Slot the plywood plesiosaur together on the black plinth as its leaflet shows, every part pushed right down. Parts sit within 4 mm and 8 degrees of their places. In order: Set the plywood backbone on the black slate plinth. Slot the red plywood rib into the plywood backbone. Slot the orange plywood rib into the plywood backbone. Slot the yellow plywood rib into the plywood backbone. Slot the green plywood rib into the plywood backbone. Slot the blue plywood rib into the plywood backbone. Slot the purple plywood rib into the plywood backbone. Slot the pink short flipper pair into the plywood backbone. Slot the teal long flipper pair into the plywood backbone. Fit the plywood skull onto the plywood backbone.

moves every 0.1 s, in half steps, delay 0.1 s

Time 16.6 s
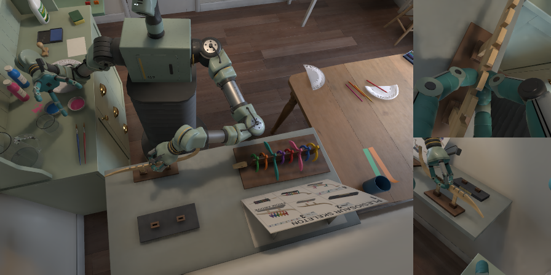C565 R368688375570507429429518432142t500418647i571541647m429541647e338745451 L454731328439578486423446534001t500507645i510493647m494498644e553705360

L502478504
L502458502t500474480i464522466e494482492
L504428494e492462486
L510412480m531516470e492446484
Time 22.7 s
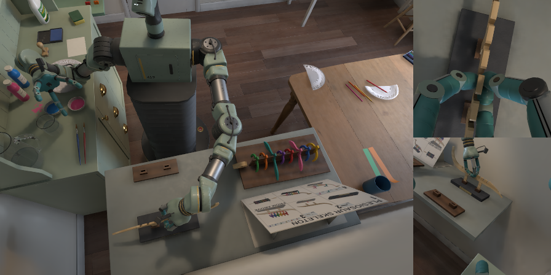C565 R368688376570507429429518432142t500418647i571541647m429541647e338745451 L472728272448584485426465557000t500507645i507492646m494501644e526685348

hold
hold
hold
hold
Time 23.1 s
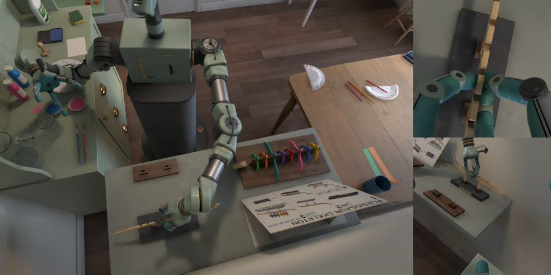C565 R368688375570507429429518432142t500418647i571541647m429541647e338745451 L472728272449584485426465557000t500507645i507491646m494501644e526685348

L502498504t500486491i482514486m518508487
Lt500501500i499500500m501500500
Lt500501500i501499500m499499500
Lt500501500i502499500m498498500
Lt500502499i503499499m498498499
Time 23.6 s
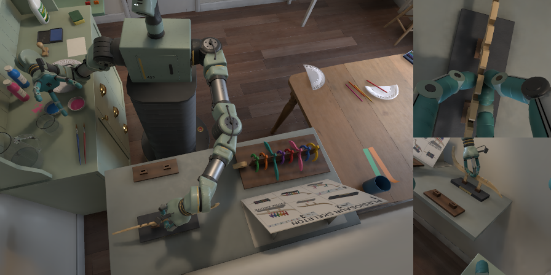C565 R368688375570507429429518432142t500418647i571541647m429541647e338745451 L472728272449584485426465557006t500510646i509489647m491500644e526685348

Lt500507500i507498500m493494501
Lt500508501i509499500m491491502
Lt500507501i507500500
Li503501500m496495501
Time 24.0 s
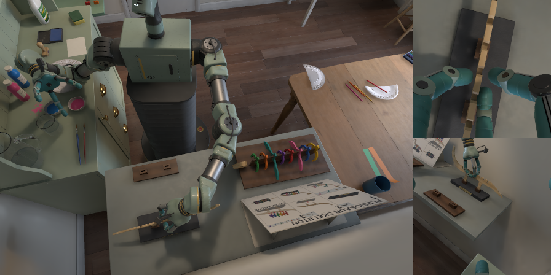C565 R368688375570507429429518432142t500418647i571541647m429541647e338745451 L472728272449584485426465557020t500517646i516488646m484493645e526685348

Lt500502500m499498501
L502488504
L502472504i500501500
L502446504
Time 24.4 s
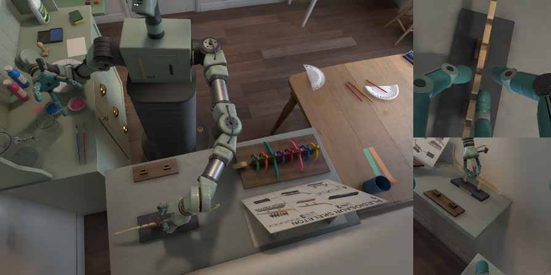C565 R368688375570507429429518432142t500418647i571541647m429541647e338745451 L472727272449584485426465557025t500520646i517489646m482490647e526684348

L502422504
L502402504
L502388504
L502384504
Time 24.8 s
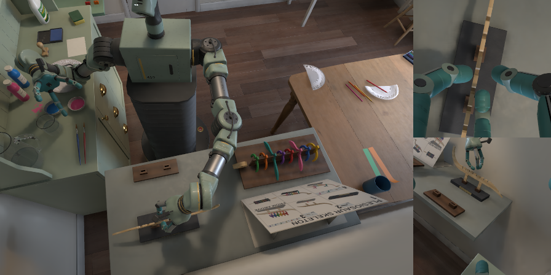C565 R368688375570507429429518432142t500418647i571541647m429541647e338745451 L472713272449584485426465557025t500520646i518490646m482490647e525677348

L502392504
L502412506
L502438506
L502458508e410462507
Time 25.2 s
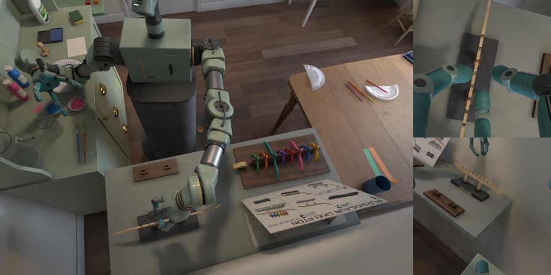C565 R368688375570507429429518432142t500418647i571541647m429541647e338745451 L472694272448584485426465557025t500520646i518490646m482490647e513662349

L502476508e422478507
Le454490505
hold
hold
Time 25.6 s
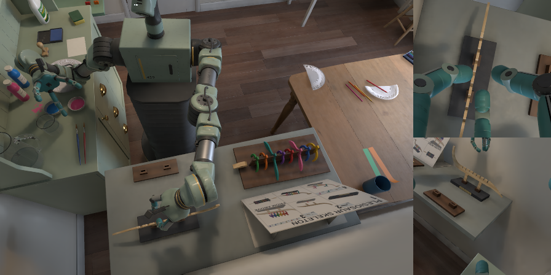C565 R368689375570507429429519432142t500418647i571541647m429541647e338745451 L471691272449584485426465557025t500520646i518490646m482490647e504658350

hold
hold
hold
B500499500
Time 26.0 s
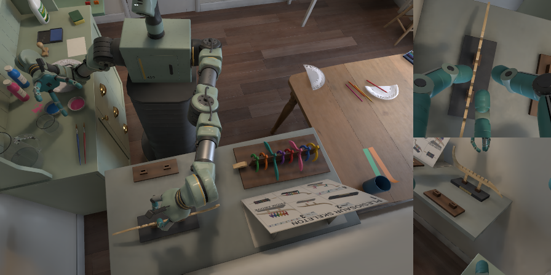C565 R369688375570507429429518432142t500418647i571541647m429541647e338745451 L472691272449584485426465557025t500520646i518490646m482490647e504658350

B501494500
B501488500
B501487499
hold
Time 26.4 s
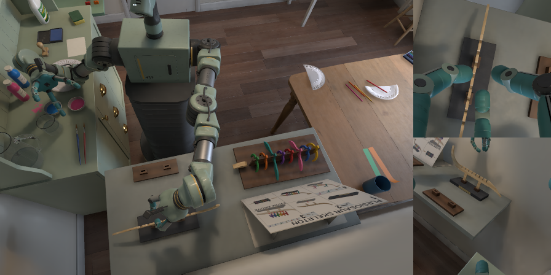C565 R365688375570507429429518432142t500418647i571541647m429541647e334745451 L468691272449584485426465557025t500520646i518490646m482490647e500658349

hold
hold
hold
hold
